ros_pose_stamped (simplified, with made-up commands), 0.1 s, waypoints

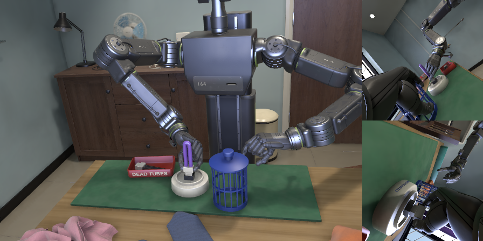R 516 -5 855, 89 5 -44, -8 100 -3, 15, tips 13 21 104, 13 58 105, 5 38 53, -9 35 47, -18 35 43. L 465 173 875, 19 -59 -78, -24 75 -62, 26, tips 12 -13 105, 12 -66 105, 5 -36 62, -8 -33 56, -18 -33 50. Camera 1291 283 1357, -86 -33 -39, -32 94 -9
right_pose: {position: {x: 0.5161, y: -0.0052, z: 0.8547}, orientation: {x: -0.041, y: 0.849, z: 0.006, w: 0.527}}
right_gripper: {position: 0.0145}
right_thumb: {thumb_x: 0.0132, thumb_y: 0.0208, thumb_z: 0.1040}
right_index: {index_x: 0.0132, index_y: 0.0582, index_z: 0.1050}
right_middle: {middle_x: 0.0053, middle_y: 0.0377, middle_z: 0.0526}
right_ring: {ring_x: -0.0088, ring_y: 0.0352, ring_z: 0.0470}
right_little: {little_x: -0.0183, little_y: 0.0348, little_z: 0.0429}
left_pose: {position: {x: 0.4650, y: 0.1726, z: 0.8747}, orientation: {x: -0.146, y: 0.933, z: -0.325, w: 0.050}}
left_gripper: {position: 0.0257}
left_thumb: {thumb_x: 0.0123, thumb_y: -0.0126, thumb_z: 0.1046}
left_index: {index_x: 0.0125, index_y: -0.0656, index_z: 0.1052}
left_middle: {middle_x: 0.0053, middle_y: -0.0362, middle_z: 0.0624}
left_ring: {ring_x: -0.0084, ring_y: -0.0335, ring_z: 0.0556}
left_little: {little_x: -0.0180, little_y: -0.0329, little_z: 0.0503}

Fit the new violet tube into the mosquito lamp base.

right_pose: {position: {x: 0.5160, y: -0.0054, z: 0.8491}, orientation: {x: -0.040, y: 0.850, z: 0.011, w: 0.524}}
right_gripper: {position: 0.0001}
right_thumb: {thumb_x: 0.0145, thumb_y: 0.0352, thumb_z: 0.1002}
right_index: {index_x: 0.0149, index_y: 0.0444, index_z: 0.1011}
right_middle: {middle_x: 0.0053, middle_y: 0.0377, middle_z: 0.0525}
right_ring: {ring_x: -0.0080, ring_y: 0.0345, ring_z: 0.0475}
right_little: {little_x: -0.0180, little_y: 0.0349, little_z: 0.0428}
left_pose: {position: {x: 0.4645, y: 0.1736, z: 0.8751}, orientation: {x: -0.149, y: 0.933, z: -0.322, w: 0.051}}
left_gripper: {position: 0.0261}
left_thumb: {thumb_x: 0.0126, thumb_y: -0.0120, thumb_z: 0.1045}
left_middle: {middle_x: 0.0053, middle_y: -0.0367, middle_z: 0.0619}
left_ring: {ring_x: -0.0084, ring_y: -0.0343, ring_z: 0.0549}
left_little: {little_x: -0.0176, little_y: -0.0327, little_z: 0.0497}
